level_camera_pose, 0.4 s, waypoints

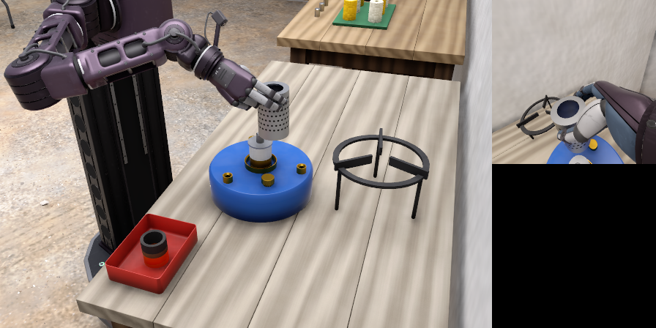R 35 426 866, 73 62 29, 37 -1 -93, 53, tips 13 7 105, 20 73 106, 5 73 105, -9 35 48, -18 35 42. Base. Camera 1474, -2 55 83, 100 3 0
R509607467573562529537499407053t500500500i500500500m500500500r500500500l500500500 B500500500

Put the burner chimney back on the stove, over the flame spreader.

R503610476570563533542500409039t501521497i499490499m500487498r500501499
